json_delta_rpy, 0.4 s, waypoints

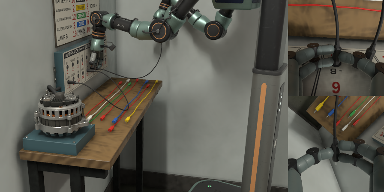R 528 -169 245, 22 27 -94, 35 88 33, 6, tips 0 -13 129, 12 11 130, -12 11 131. L 623 240 132, 13 4 -99, -29 96 0, 6, tips 0 13 129, 12 -11 130, -12 -11 131. Base. Camera -350 1522 501, 46 -84 -30, -87 -49 1

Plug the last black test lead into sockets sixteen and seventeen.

{"right": {"position": {"x": -1.6, "y": -0.7, "z": 0.7}, "rotation": {"roll": 0.1, "pitch": -0.2, "yaw": -0.5}, "grip": 0.00, "thumb": {"thumb_x": 0.0, "thumb_y": 16.6, "thumb_z": -12.0}, "index": {"index_x": 0.0, "index_y": -13.1, "index_z": -7.8}, "middle": {"middle_x": 0.0, "middle_y": -14.1, "middle_z": -9.0}}, "left": {"position": {"x": 3.1, "y": 0.8, "z": 0.9}, "rotation": {"roll": 0.0, "pitch": -0.4, "yaw": 0.1}, "grip": 0.00, "thumb": {"thumb_x": 0.0, "thumb_y": -15.9, "thumb_z": -11.1}, "index": {"index_x": 0.0, "index_y": 12.1, "index_z": -7.1}, "middle": {"middle_x": 0.0, "middle_y": 14.6, "middle_z": -9.8}}, "base": {"forward": -0.6, "left": -0.3, "turn_left": 0.0}}
